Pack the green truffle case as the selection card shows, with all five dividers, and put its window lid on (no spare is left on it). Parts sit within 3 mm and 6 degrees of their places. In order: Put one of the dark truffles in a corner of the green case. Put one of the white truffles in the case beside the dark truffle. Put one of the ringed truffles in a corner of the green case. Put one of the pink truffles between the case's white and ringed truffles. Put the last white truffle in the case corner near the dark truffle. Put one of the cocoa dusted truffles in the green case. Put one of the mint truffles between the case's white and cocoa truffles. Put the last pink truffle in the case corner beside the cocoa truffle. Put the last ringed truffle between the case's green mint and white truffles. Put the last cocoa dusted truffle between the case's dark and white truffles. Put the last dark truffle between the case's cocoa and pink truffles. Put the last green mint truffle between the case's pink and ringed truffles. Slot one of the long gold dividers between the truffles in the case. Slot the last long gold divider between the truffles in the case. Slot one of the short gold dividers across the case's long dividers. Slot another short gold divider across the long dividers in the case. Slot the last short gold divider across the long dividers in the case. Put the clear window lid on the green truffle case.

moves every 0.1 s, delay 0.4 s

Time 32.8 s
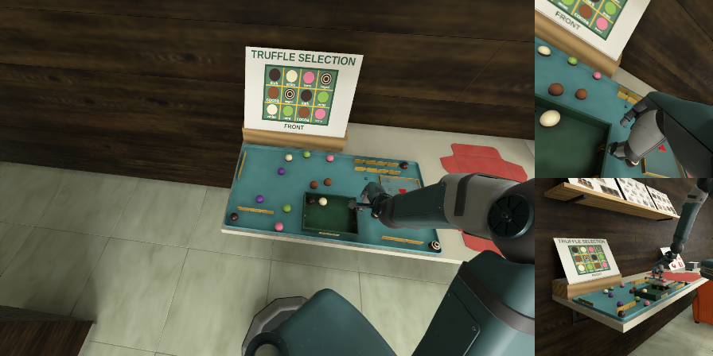C558 R584678339491599509546496589023t515521625i515573626m506544574e564548270 E555558

R512503496
hold
hold
R501500500
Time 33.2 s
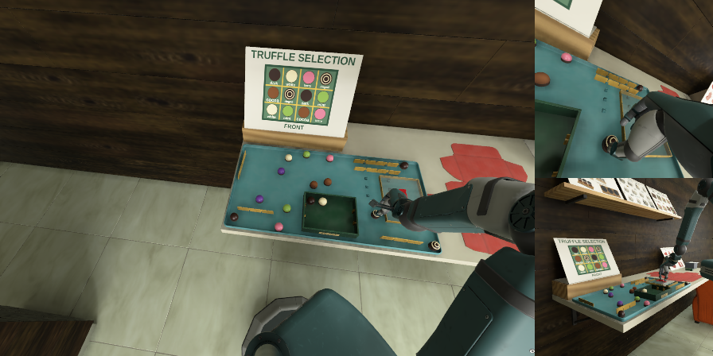C558 R600682335489599507559500581023t515521625i515573626m506544574e573551270 E555558

R500501500
R498506500500499500500
R497512501
R497519502
R497522501500499500500t501506500i500493500
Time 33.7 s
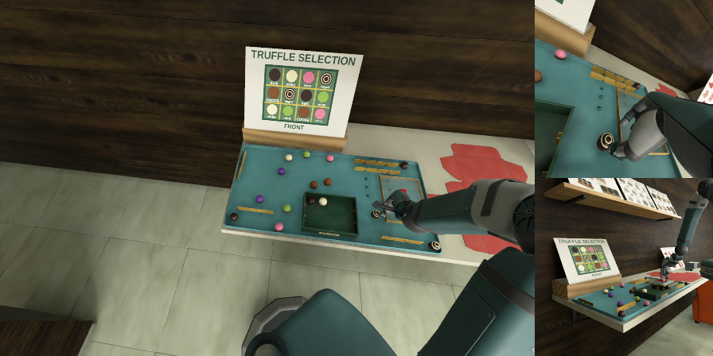C558 R602682335490599508560500580023t515521625i515573626m506544574e575552270 E555558

R498517500
R499510500t500506500i500493500
R500505500t500505500i500493500
Rt500502499i500496499
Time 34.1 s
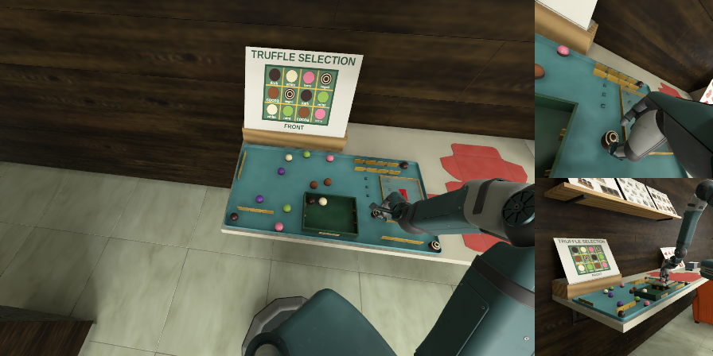C558 R601688335490599507560500580023t515521625i515573626m506544574e576555274 E555558

Rt500506499i500493498m500500498
Rt501508498i501493497m500500497
R500500499t500508498i501493498m500500497
R500495499t500507498m500500497
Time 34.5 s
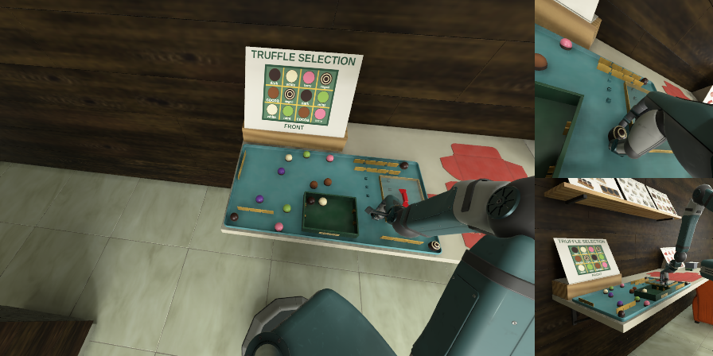C558 R600693335490599508559500581014t515526625i515566626m506544574e577559277 E555558

R500488500m500500497
R500476500
R498466500m500500497
R490467501500498500500
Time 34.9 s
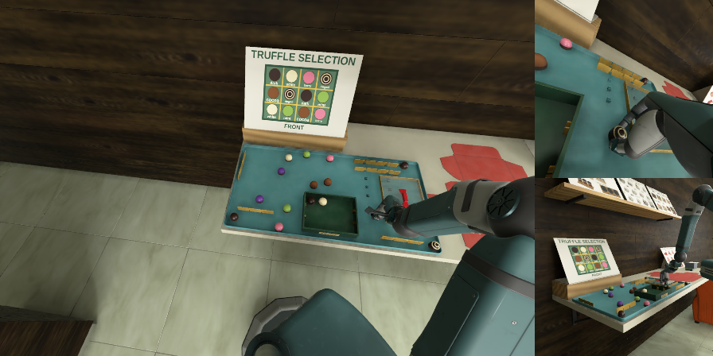C558 R600692335490599507559500581013t515526624i515565625m506544572e577559277 E555558

R480476503500495500500m500500497
R468488507500493500500
R458497509500491500500m500500497
R456504508499490500500
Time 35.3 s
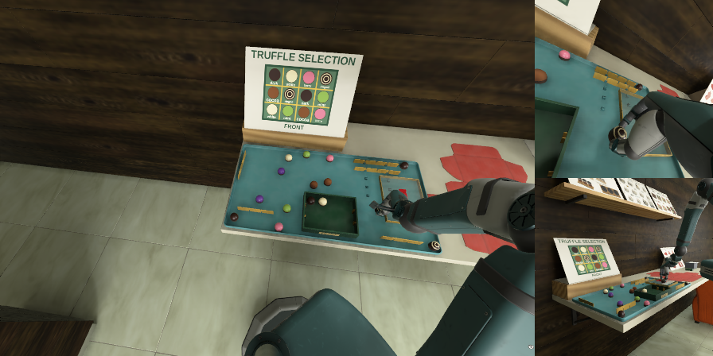C558 R600681335490599508559500581013t515526624i515565625m506544568e574552271 E555558

R460506507500491500500
R470506506500494501500
R481505503500496501500
R490503502
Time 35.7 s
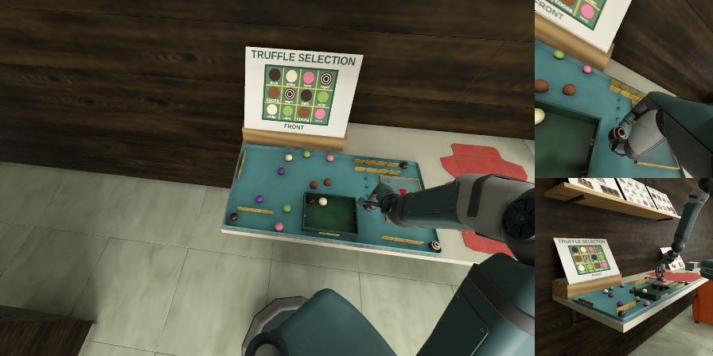C558 R585677338489599506549500587013t515526624i515565625m506544565e567548268 E555558

hold
hold
hold
R500506500
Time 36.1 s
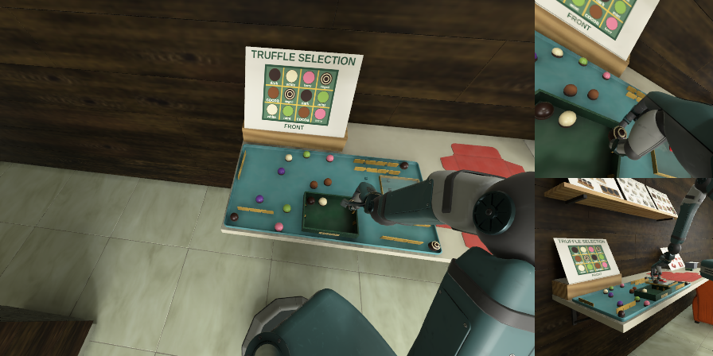C558 R574679340489599505541500591013t515526624i515565625m506544564e562549271 E555558

R501515501
R501523501
R501525500
R501519500
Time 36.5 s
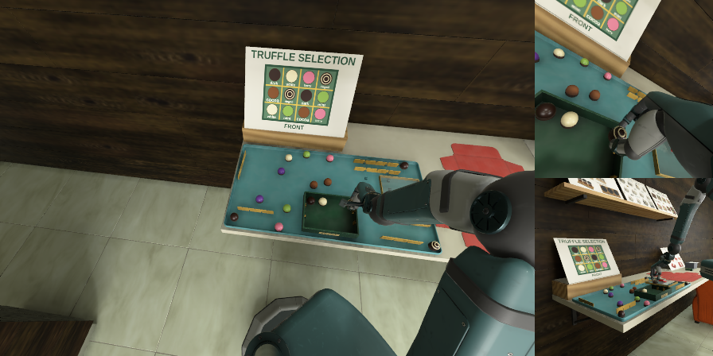C558 R574680340488599505541500591013t515526624i515565625m506544564e562549272 E555558

R501511500t501505499i501495499
R500505499t500502500i500498500
Rt500499500i500501500
Rt500497500i500503500
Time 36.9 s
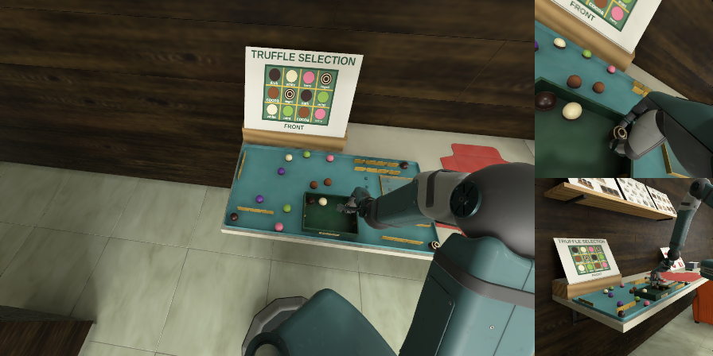C558 R574689340488599505541500591013t515526624i515565625m506544564e563555278 E555558

Rt500496500i500504500
hold
Rt500499500i500503500m500499503
Rm500500506
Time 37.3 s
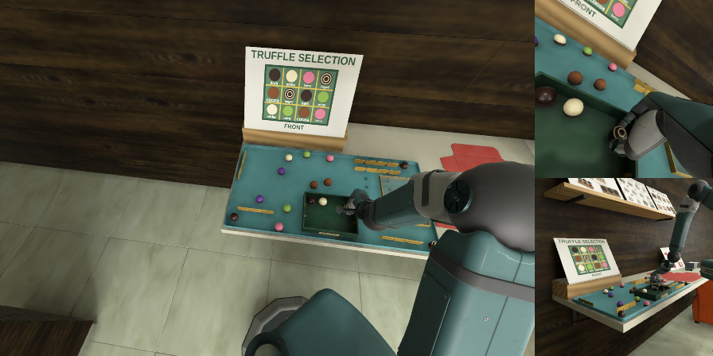C558 R574691340488599505541500591015t515525624i515566626m506544564e564557280 E555558

Rm500500506
R500500500502499498500m500500506
R499499499505497496500m500499503
R498499499509495494500m500500502
